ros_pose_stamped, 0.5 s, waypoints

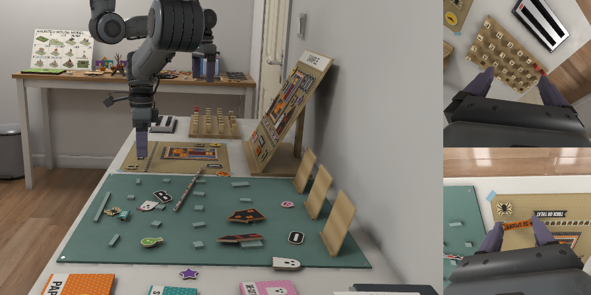R 59 -59 848, 0 -1 -100, 34 94 -1, 61. L 430 259 993, 0 0 -100, 0 100 0, 94. Base. Camera -387 -1173 1214, 52 81 -29, 85 -53 4
right_pose: {position: {x: 0.0586, y: -0.0593, z: 0.8479}, orientation: {x: -0.175, y: -0.985, z: 0.003, w: 0.001}}
right_gripper: {position: 0.0611}
left_pose: {position: {x: 0.4302, y: 0.2590, z: 0.9926}, orientation: {x: 0.000, y: -1.000, z: 0.000, w: 0.000}}
left_gripper: {position: 0.0940}
base: {forward: 0.0000, left: 0.0000, turn_left: 0.000}

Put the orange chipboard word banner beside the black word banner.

right_pose: {position: {x: 0.0543, y: 0.0038, z: 0.8211}, orientation: {x: -0.258, y: -0.966, z: -0.001, w: 0.001}}
right_gripper: {position: 0.0562}
left_pose: {position: {x: 0.4301, y: 0.2594, z: 0.9926}, orientation: {x: 0.000, y: -1.000, z: 0.000, w: 0.000}}
base: {forward: 0.0000, left: -0.0002, turn_left: 0.000}
